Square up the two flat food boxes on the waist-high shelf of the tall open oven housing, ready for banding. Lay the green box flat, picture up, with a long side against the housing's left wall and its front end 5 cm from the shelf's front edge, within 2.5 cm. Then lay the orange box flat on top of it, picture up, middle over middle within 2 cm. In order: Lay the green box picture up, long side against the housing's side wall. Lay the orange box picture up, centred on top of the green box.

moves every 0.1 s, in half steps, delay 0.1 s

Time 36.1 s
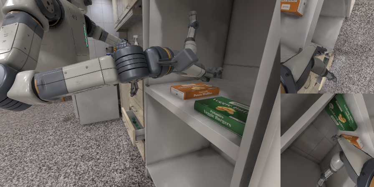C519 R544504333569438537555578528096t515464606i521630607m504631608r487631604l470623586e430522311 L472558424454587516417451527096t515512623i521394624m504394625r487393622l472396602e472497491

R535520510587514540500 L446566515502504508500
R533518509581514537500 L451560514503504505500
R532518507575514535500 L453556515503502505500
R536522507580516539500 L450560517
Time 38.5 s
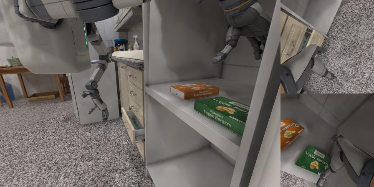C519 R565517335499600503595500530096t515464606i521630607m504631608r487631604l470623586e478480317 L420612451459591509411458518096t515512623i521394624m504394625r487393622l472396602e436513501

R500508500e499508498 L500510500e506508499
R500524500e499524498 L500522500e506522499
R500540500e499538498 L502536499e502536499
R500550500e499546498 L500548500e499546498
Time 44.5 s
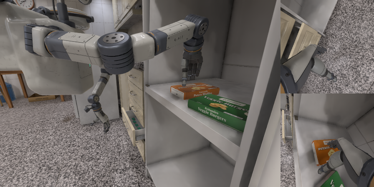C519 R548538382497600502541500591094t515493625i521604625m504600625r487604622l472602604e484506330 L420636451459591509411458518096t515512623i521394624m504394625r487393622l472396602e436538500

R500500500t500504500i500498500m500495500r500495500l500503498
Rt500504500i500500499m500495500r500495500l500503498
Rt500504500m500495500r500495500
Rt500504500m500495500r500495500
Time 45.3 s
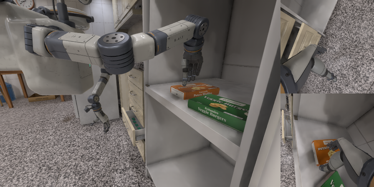C519 R548538382497600502542500591074t515503625i521597627m504588625r487591621l472607600e484507330 L420636451459591509411458518096t515512623i521394624m504394625r487393622l472396602e436538500

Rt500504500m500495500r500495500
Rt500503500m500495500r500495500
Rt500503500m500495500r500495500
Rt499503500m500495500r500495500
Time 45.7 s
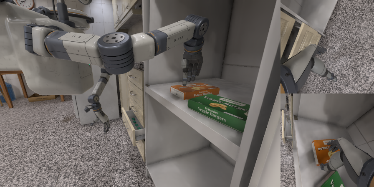C519 R548538382497600502542500591069t516508625i521604625m504581625r487584621l472607600e484507330 L420636451459591509411458518096t515512623i521394624m504394625r487393622l472396602e436538500

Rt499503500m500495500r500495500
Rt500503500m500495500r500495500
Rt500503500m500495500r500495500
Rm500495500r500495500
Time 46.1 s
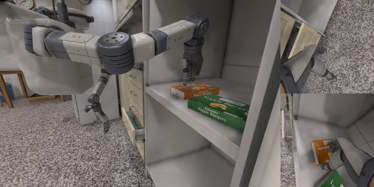C519 R548538382497600502542500591063t515512625i521604625m504574625r487578622l472607600e484507330 L420636451459591509411458518096t515512623i521394624m504394625r487393622l472396602e436538500

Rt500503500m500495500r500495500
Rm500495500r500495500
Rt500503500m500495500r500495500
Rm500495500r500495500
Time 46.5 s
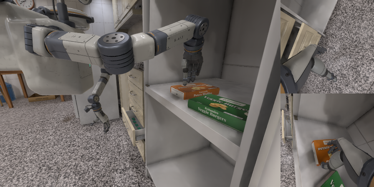C519 R548538382497600502542500591057t515514625i521604625m504569625r488572622l472607600e484507330 L420636451459591509411458518096t515512623i521394624m504394625r487393622l472396602e436538500

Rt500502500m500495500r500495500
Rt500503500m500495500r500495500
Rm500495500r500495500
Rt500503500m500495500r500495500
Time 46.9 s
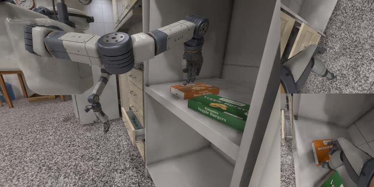C519 R548538382497600502542500591050t515517625i521604625m504561626r488565622l472607600e484507330 L420636451459591509411458518096t515512623i521394624m504394625r487393622l472396602e436538500

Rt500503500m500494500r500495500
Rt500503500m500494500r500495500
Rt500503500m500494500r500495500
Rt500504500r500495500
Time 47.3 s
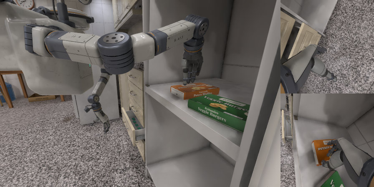C519 R548538382497600502542500591044t515520625i521604625m504555626r487559622l472607600e484507330 L420636451459591509411458518096t515512623i521394624m504394625r487393622l472396602e436538500

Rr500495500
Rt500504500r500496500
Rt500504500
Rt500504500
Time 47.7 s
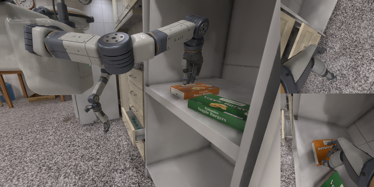C519 R548538382497600502542500591038t515524625i521604625m504551626r487553622l472607600e484507330 L420636451459591509411458518096t515512623i521394624m504394625r487393622l472396602e436538500

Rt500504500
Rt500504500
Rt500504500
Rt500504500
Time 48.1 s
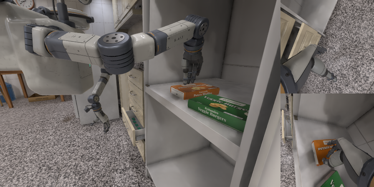C519 R548538382497600502542500591033t515529625i521604625m504551626r487551622l472607600e484507330 L420636451459591509411458518096t515512623i521394624m504394625r487393622l472396602e436538500

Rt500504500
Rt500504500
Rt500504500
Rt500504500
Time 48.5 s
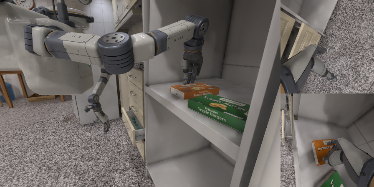C519 R548538382497600502542500591028t515534625i521604625m504551626r487551622l472607600e484507330 L420636451459591509411458518096t515512623i521394624m504394625r487393622l472396602e436538500

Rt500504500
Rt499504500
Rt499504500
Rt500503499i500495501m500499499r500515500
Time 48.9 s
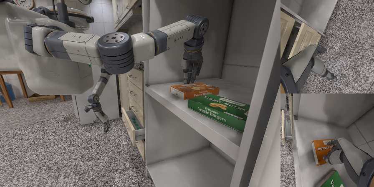C519 R548538382497600502542500591023t515540625i521604625m504551626r487551622l472607600e484507330 L420636451459591509411458518096t515512623i521394624m504394625r487393622l472396602e436538500

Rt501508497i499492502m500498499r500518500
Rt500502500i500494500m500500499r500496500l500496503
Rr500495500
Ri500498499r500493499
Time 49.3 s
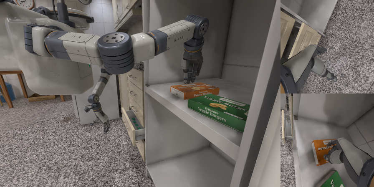C519 R548538382497600502542500591015t516544624i521598626m504550625r487565622l472607600e484507330 L420636451459591509411458518096t515512623i521394624m504394625r487393622l472396602e436538500

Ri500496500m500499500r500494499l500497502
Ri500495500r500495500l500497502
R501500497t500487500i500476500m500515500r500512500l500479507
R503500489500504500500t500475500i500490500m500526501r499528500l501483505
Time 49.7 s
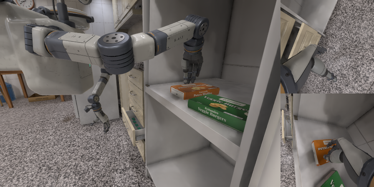C519 R548538382497600502542500591013t515543625i521592625m504551625r487553622l472601604e484507330 L420636451459591509411458518096t515512623i521394624m504394625r487393622l472396602e436538500

R507502480500510500500t500462500i500508499m500538500r500533501l501500500
R511504475500514500500t500457498i500524500m500538500r501533501l500518493
R513502470500514500500t500460493i500530493m500536494r501533495l499524488
R515502462501518502500t500467489i500532484m500537484r501539483l498526481
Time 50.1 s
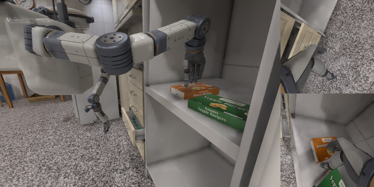C519 R549539379497600502547500588073t515505626i521594626m504591626r487589623l472596607e484507328 L420636451459591509411458518096t515512623i521394624m504394625r487393622l472396602e436538500

R519504452501524502500t500473483l498521481
R522504446500526500500t499484488i500514490m500513491r500515490l498513487
R524504440500528500500t500491492i500507494m500506495r500507495
R524504438501530502500m500504497
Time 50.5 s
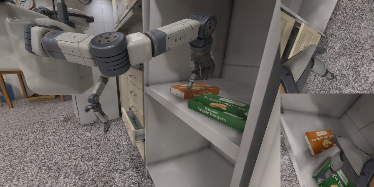C519 R553539369497600503561500579096t514469612i521625611m504627611r488627607l470624585e482507324 L420636451459591509411458518096t515512623i521394624m504394625r487393622l472396602e436538500

R525504435501532502500t501498498
R524504438500530500500i500501499
R523504443500526500500
R520504450500524500500
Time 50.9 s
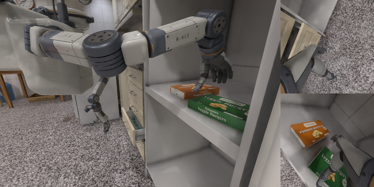C519 R558540357496600504576500565096t515464607i521629607m504630608r488631605l469625583e480506321 L420636451459591509411458518096t515512623i521394624m504394625r487393622l472396602e436538500

R518504455500522500500
R513504467500518500500
R509506476500514500500
R508506482500510500500
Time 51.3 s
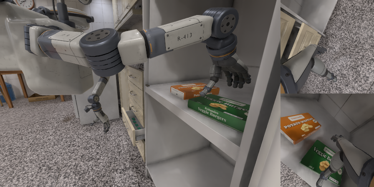C519 R562541346497600505586500551096t515463606i521630607m504631608r488631605l469625583e479506320 L420636451459591509411458518096t515512623i521394624m504394625r487393622l472396602e436538500

R505506485500508500500
R503502494500506500500
R501502497
hold
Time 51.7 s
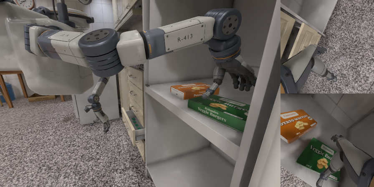C519 R563542343497600505590500544096t515463606i521630607m504631608r488631605l469625583e479506319 L420636451459591509411458518096t515512623i521394624m504394625r487393622l472396602e436538500

hold
R500502500t500501501i500499501m500498501r500498501l500499501
R500512500t500505505i500495505m500495505r500494505l501496504
R498524501
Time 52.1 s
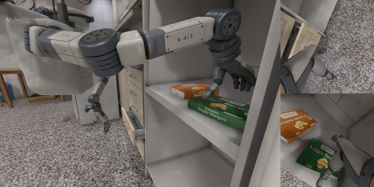C519 R563543342497600505590500544096t515464607i521629607m504630608r488630605l469625584e479506319 L420636451459591509411458518096t515512623i521394624m504394625r487393622l472396602e436538500

R497534499500498500500t500504504i500495504m500496504
R499538498t500502501i500499501m500499500l501499502
R499532498i500499500m500499500l500500501
R498524501i500498501m500498501l501499502e495506496
